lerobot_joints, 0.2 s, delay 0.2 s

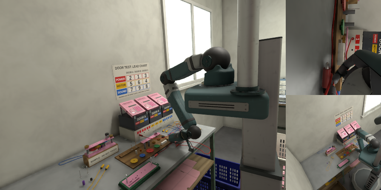R joints 25 97 122 -100 -55, 347 -158 6, 26 -67 -69, 96 27 10, 1, tips 18 35 106, 18 57 108, 7 45 62. Torso joints 824. Camera -76 733 527, 58 -79 -18, -81 -57 -10
{"j1.pos": 25.5, "j2.pos": 97.0, "j3.pos": 121.9, "j4.pos": -99.6, "j5.pos": -55.1, "grip.pos": 1, "thumb_x.pos": 17.8, "thumb_y.pos": 35.1, "thumb_z.pos": 106.3, "index_x.pos": 18.4, "index_y.pos": 56.9, "index_z.pos": 108.1, "middle_x.pos": 6.6, "middle_y.pos": 45.1, "middle_z.pos": 62.5, "t1.pos": 823.5}

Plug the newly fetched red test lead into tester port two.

{"j1.pos": 25.9, "j2.pos": 96.6, "j3.pos": 123.7, "j4.pos": -101.1, "j5.pos": -55.1, "grip.pos": 1, "thumb_x.pos": 18.1, "thumb_y.pos": 40.3, "thumb_z.pos": 103.9, "index_x.pos": 19.1, "index_y.pos": 51.5, "index_z.pos": 105.1, "middle_x.pos": 6.6, "middle_y.pos": 45.1, "middle_z.pos": 62.4, "t1.pos": 823.5}
